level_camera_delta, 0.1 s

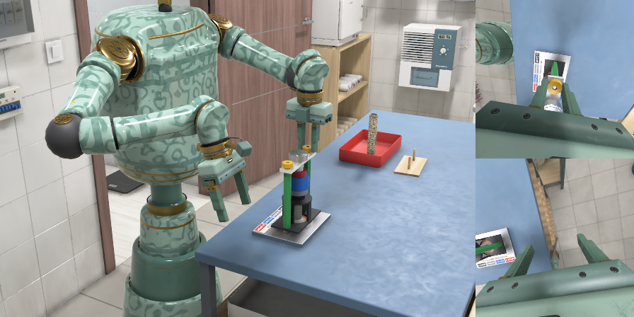R -17 570 1152, 26 96 -15, -51 1 -86, 85. L 175 539 1445, 0 100 0, 82 0 -58, 27. Base. Camera 753, -1 37 93, 100 2 0

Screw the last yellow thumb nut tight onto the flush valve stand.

R500500500 L499500500500464500511 B500500500
